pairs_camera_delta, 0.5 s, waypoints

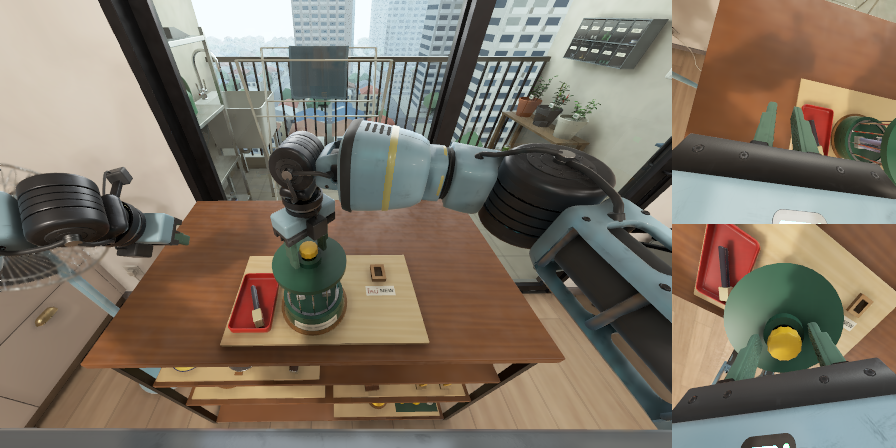R -57 60 497, 0 75 66, 72 -46 52, 62. L -333 33 495, 0 24 97, 100 0 0, 20. Base. Camera 588, 0 -75 -67

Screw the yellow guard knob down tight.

R: position x=+0 y=-9 z=-8 rotation rx=+0.0 ry=-0.1 rz=+0.0 | L: position x=+0 y=+0 z=+0 | base forward=+0 left=+0 turn_left=+0.0
